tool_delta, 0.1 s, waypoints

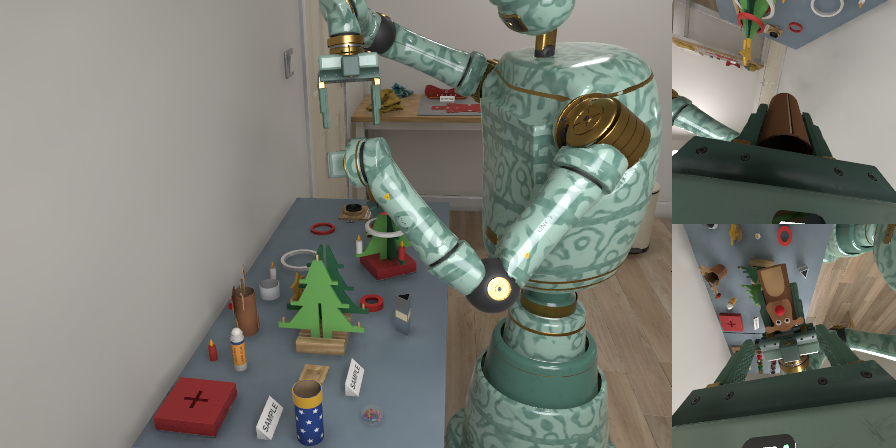R 19 273 1111, 4 96 -28, 99 0 14, 85. L 16 365 1135, -13 30 94, -99 0 -14, 45. Base. Camera 1484, -2 40 92, 100 4 0

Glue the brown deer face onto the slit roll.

R500501501 L500499500500500500498 B499498496
